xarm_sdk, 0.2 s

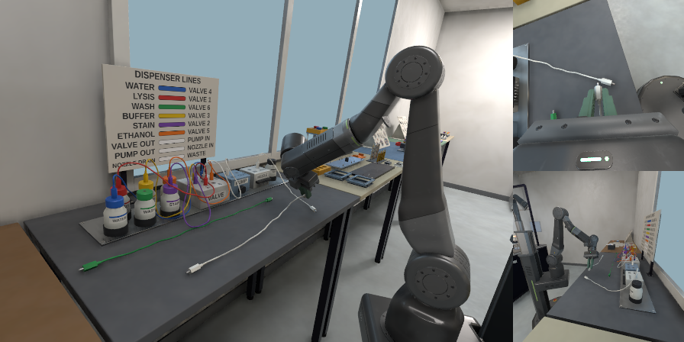R 372 -338 74, -25 -55 -80, -82 56 -13, 14. Base. Camera 370 615 410, 19 -94 -28, -97 -22 9
arm.set_servo_cartesian([372.4, -337.7, 73.6, -170.6, -35.9, -130.0])
arm.set_gripper_position(104)
base.move(0.0, 0.0, 0.0)

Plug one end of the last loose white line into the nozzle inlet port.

arm.set_servo_cartesian([389.3, -349.3, 92.7, -166.3, -29.4, -137.8])
arm.set_gripper_position(0)
base.move(0.0, -0.1, 0.0)
